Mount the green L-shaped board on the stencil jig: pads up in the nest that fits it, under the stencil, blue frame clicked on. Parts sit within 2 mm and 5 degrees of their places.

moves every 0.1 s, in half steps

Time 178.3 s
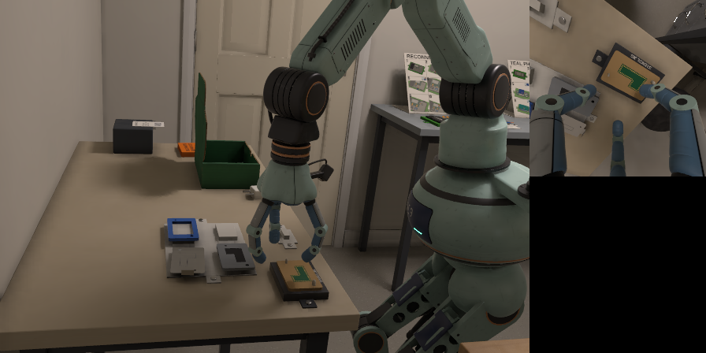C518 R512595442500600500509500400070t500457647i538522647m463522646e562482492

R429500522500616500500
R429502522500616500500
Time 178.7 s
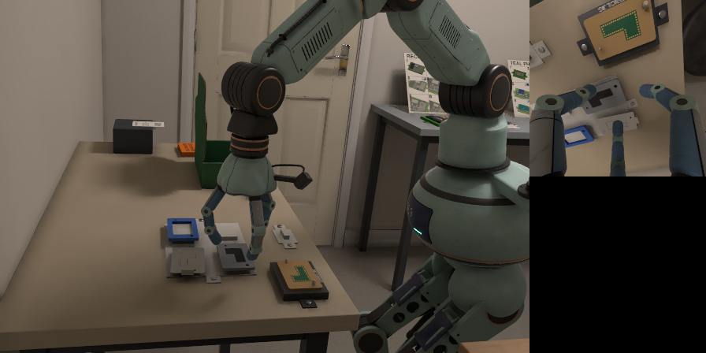C518 R496595447501600500429501429070t500457647i538522647m463522646e555488494

R429500522500616503500
R430500520500616500500
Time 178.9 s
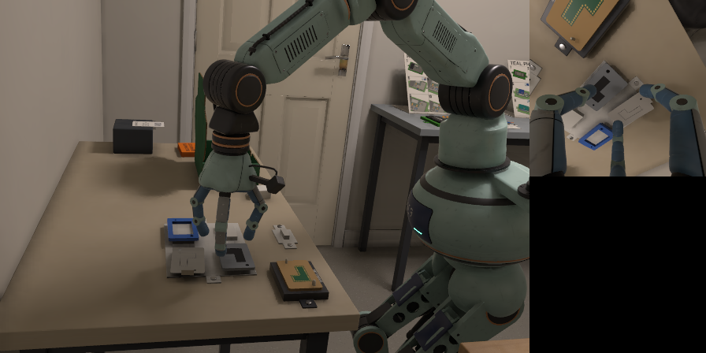C518 R491595448500600500410500456070t500457647i538522647m463522646e552492495

R432504522500610500500
R438510519500600503500
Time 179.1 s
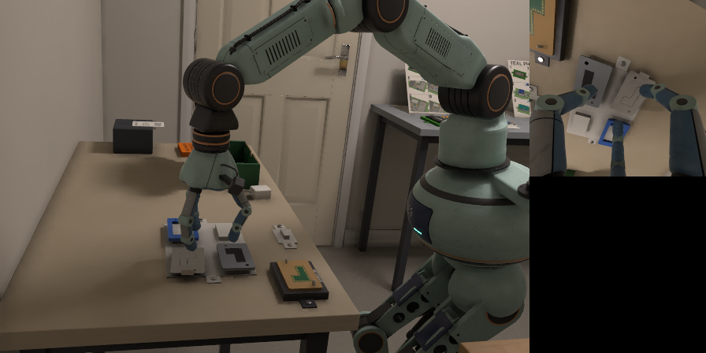C518 R481596451501600501400501506070t500457647i538522647m463522646e548498495

R453512512500578503500
R467514509499554501500
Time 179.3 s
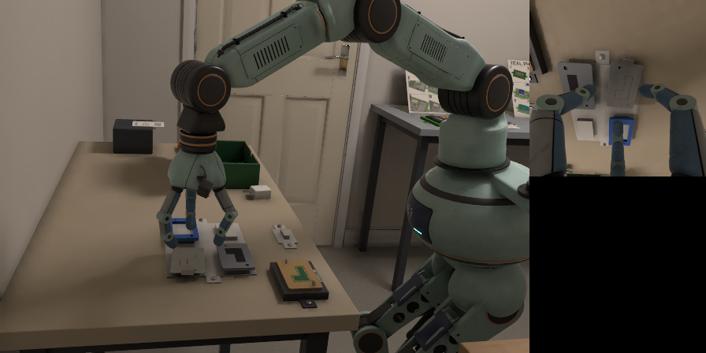C518 R477597452500600501405500532070t500457647i538522647m463522646e546502496

R483514505500528500500
R494510503500510500500
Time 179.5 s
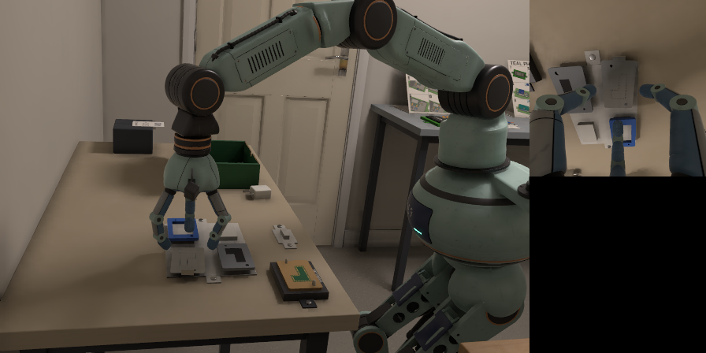C518 R475598453501600501408500539070t500457647i538522647m463522646e544505496

R500504500
hold
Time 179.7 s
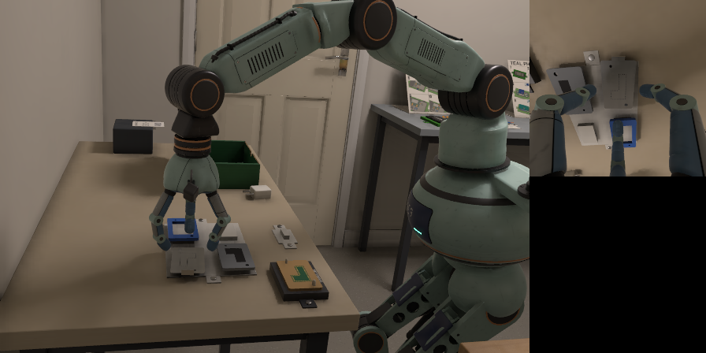C518 R475599453501600500408500540070t500457647i538522647m463522646e544506496

hold
hold
R499520501500500503500
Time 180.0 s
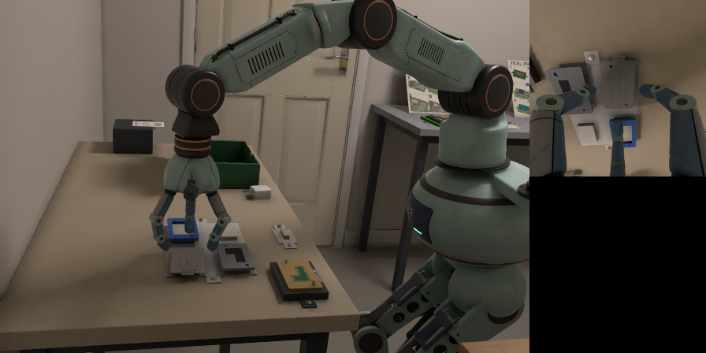C518 R475599453500600500408500540070t500457647i538522647m463522646e544505496

R499536501
R499534501
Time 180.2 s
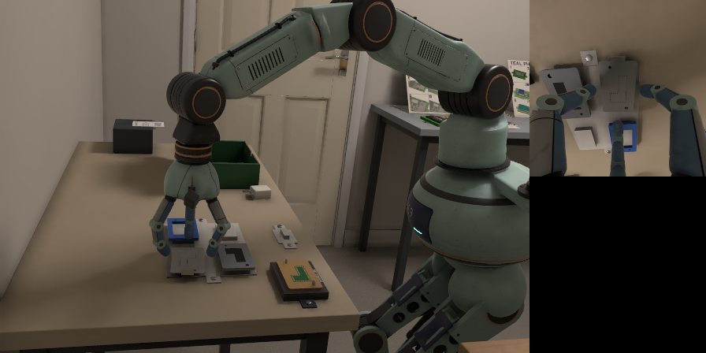C518 R475603453499600500408499540070t500457647i538522647m463522646e544507495

R500522500
R500512500
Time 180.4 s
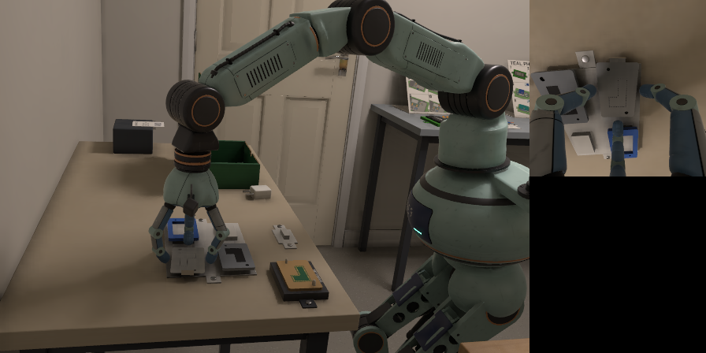C518 R475605453499600500408499540070t500457647i538522647m463522646e543508495

hold
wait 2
Rt500512500i490494500m510494500
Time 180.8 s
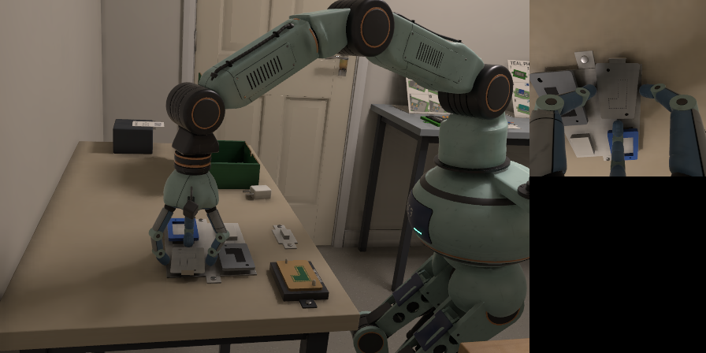C518 R475606453499600500408499540070t500457647i538522647m463522646e543509495

hold
Rt500511500i490494500m510494500
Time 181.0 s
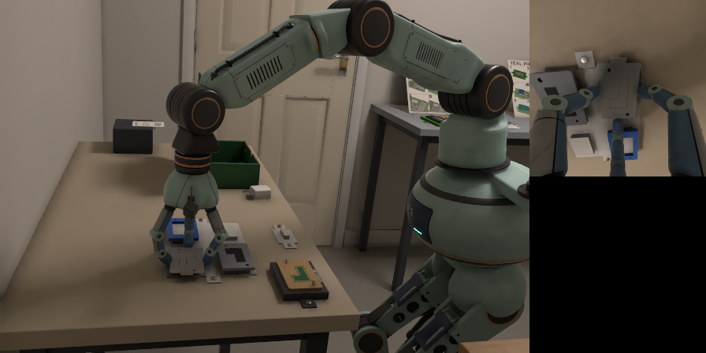C518 R475606453499600500408499540059t500464647i533519647m468519647e543508495

Rt500501499i497498499m502499499
Rt500507498i491494498m508495498
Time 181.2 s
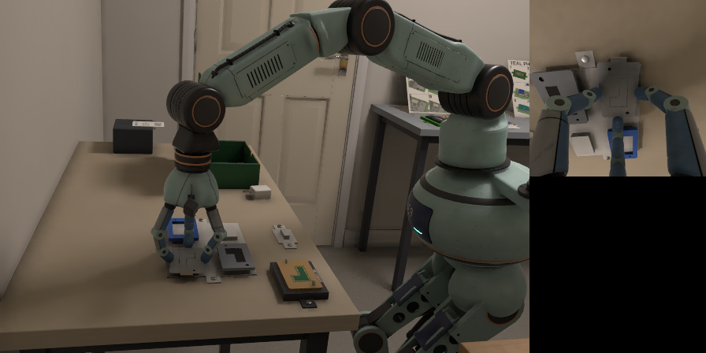C518 R475605453499600500408499540052t500467647i530518647m471517647e543508495

Rt500507498i491495498m508495498
Ri492495498
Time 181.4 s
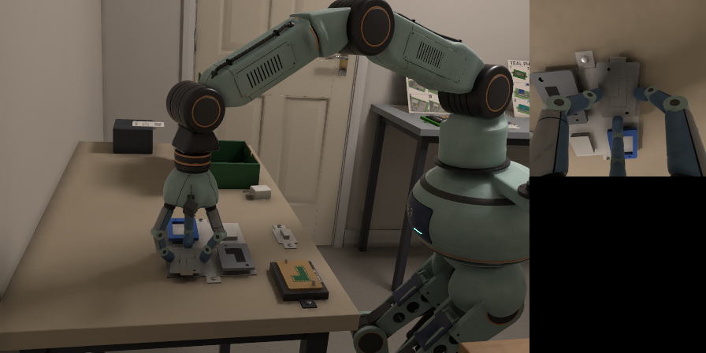C518 R475605453499600500408499540049t500469646i529517647m472516646e543508495

hold
hold
R500480500
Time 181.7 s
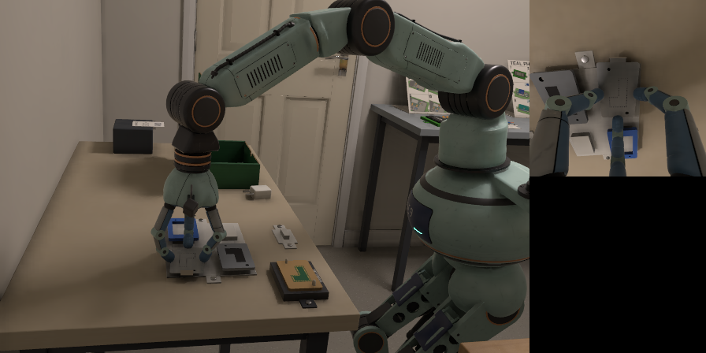C518 R475605453499600500408499540049t500469646i529517647m472516646e543508495

R503458500500496500500
R511456497500480500500
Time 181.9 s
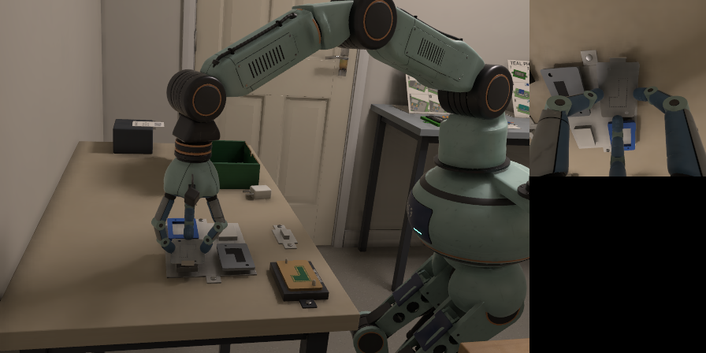C518 R475600453499600500407499537049t500468646i529517647m472516646e544505496

R521468493501462499500
R531482489501438499500
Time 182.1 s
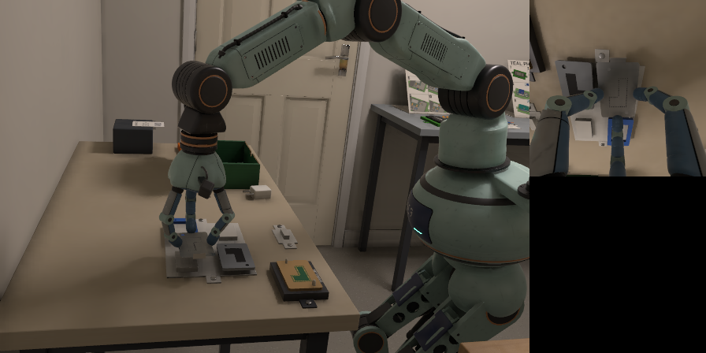C518 R478597452499600500402499520049t500468646i529517647m472516646e546502496

R543494486500418500500
R551500484500402500500
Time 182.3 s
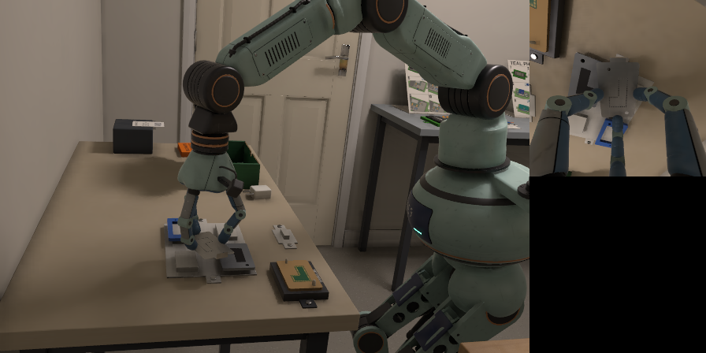C518 R483596451499600500401499486049t500468646i529517647m472516646e548498496

R558500482501390499500
R560500481501384499500
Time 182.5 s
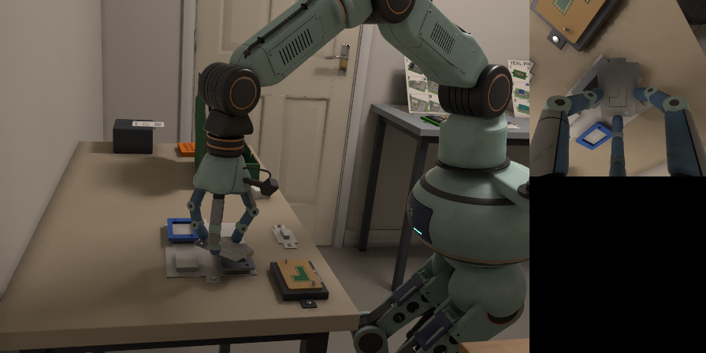C518 R490596449499600500416499446049t500468646i529517647m472516647e551494495

R560500481501384499500
R560500481503384500500
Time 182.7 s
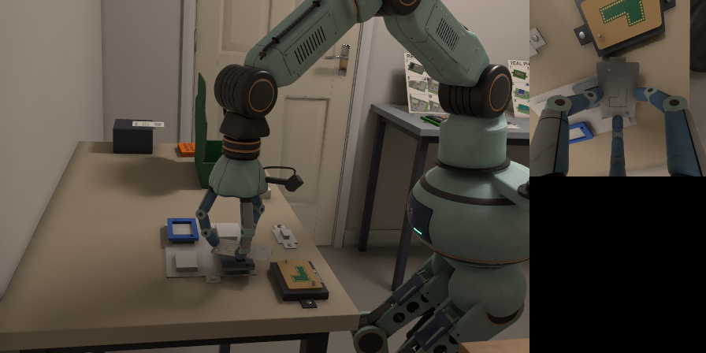C518 R496596447499600500446500416049t500468646i529517647m472516647e554490494

R560500481501384501500
R560500481500382500500
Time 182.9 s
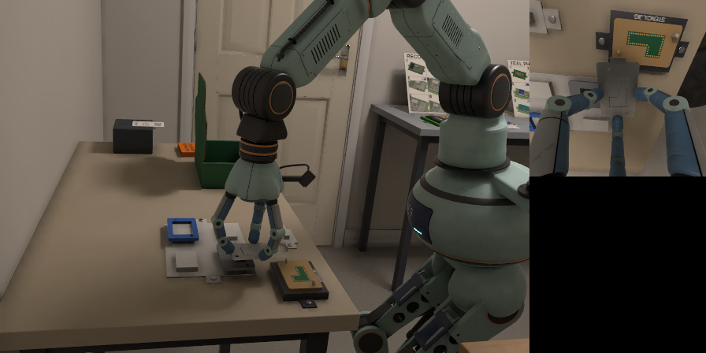C518 R501596445498600500476500403049t500468646i529517647m472516646e557487493

R560500481501382499500
R560500481501384499500
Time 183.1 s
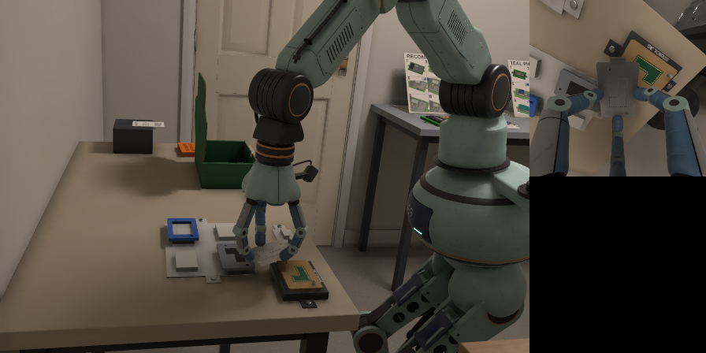C518 R509597442499600500532500405049t500468646i529517647m472516646e559484493

R560500481501386499500
R554502484501396499500
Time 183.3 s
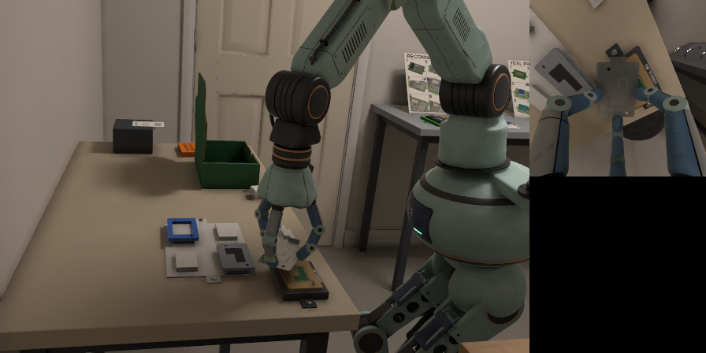C518 R516597440499600500567500426049t500468646i529517647m472516646e562482492

R548508487501406499500
R536512488500428500500
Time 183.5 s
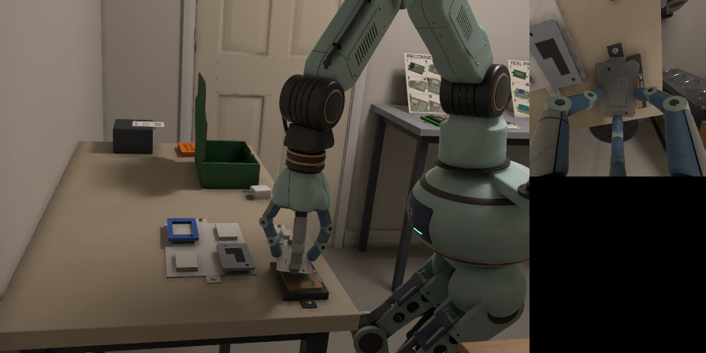C518 R520597439500600500584500446049t500468646i529517647m472516646e564481491

R523514492500452500500
R513512496500474500500
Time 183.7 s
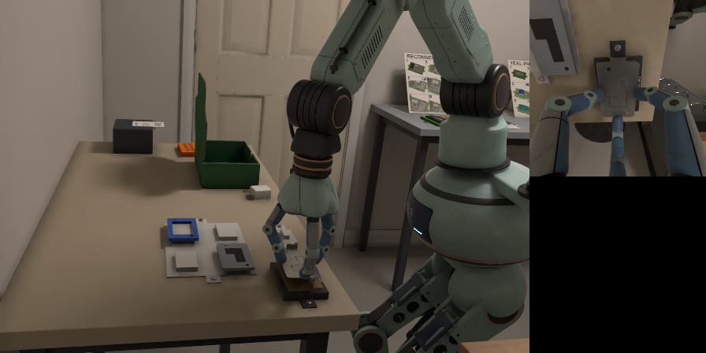C518 R523599438500600500594500466049t500468646i529517647m472516646e565481490

R504508499
R500504500
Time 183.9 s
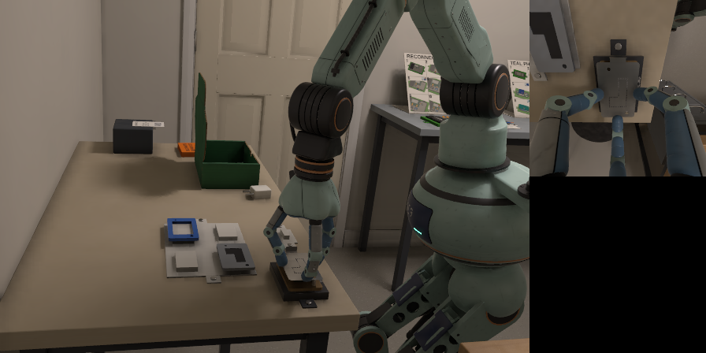C518 R523600438499600500595500467049t500468646i529517647m472516646e565481490

R500502500500500500500
hold
hold
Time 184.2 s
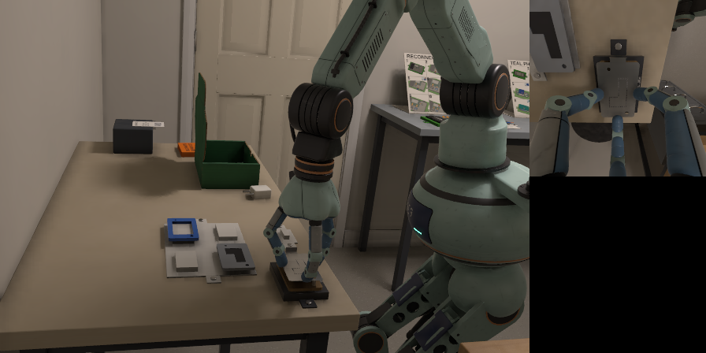C518 R523600438499600500595500468049t500468646i529517647m472516646e565481490

R500504500500500497500
R500506500499500496500
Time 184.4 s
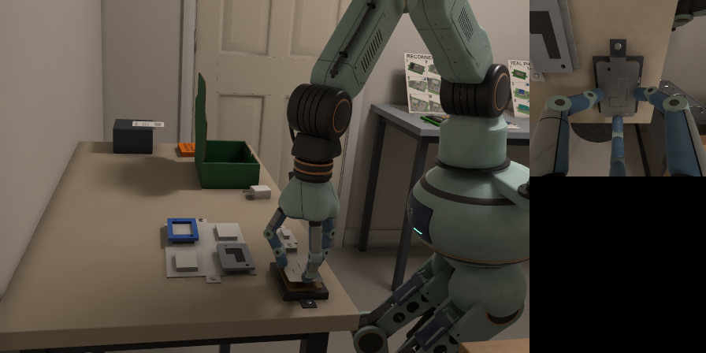C518 R523601438501600500595499468049t500468646i529517647m472516646e565481489

R500506500
R500506500
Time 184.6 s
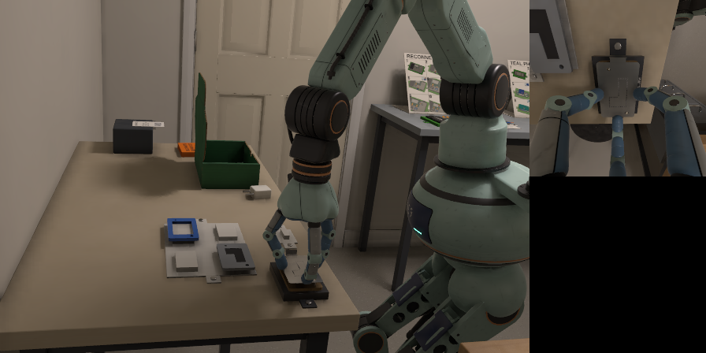C518 R523601438501600499595499468049t500468646i529517647m472516646e564482489

R501508499
R500508500
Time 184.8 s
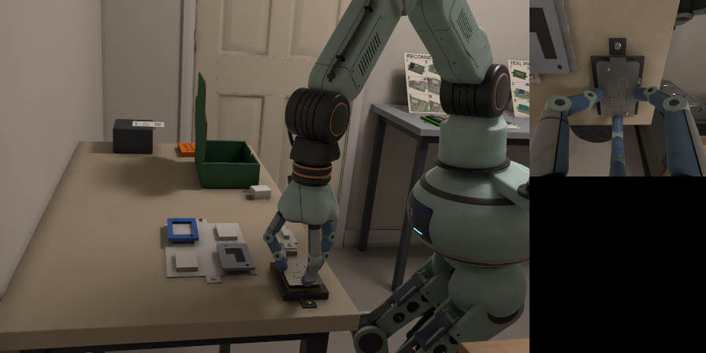C518 R523602438501600499595499468049t500468646i529517647m472516647e564482489

R500508500
R500506500
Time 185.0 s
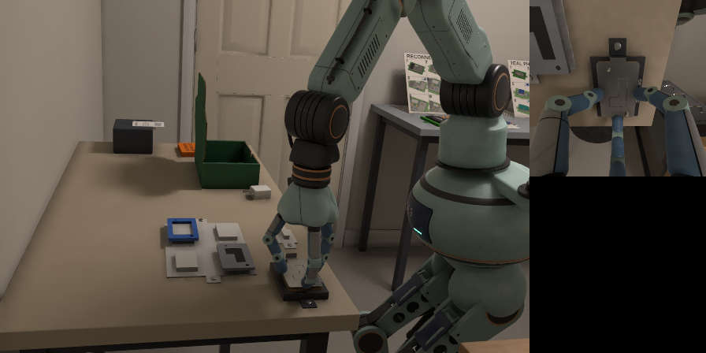C518 R523603438501600499595498468049t500468646i529517647m472515647e564483489

hold
R500502500
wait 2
Rt500504499i494496498m505498498
Rt500498499i500500499m499501499
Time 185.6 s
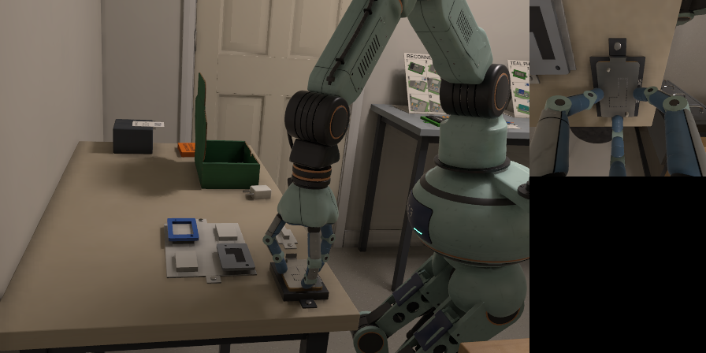C518 R523603438501600499595499468049t500468646i529517646m472515646e564483489

Rt500491500i506503500m492505500
Rt500488500i509505500m490506500
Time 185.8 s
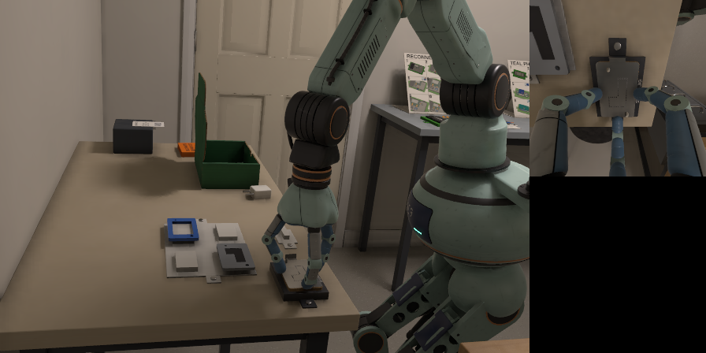C518 R523603438501600499595499468055t500464646i530518646m469518646e564483489

Rt500489501i510505501m490506501
Rt500495500m495503500
